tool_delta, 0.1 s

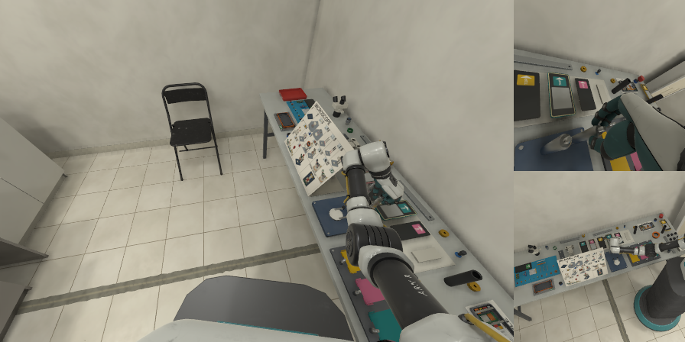R 474 617 390, 0 100 0, 85 0 -52, 16, tips 16 32 125, 24 63 126, 5 63 125, -10 42 56, -22 41 51. Base. Camera 783, 0 76 65, 100 0 0

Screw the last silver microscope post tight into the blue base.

R499501500500500445504t500498500i500501500m500503500r500500500l500500500 B500500500
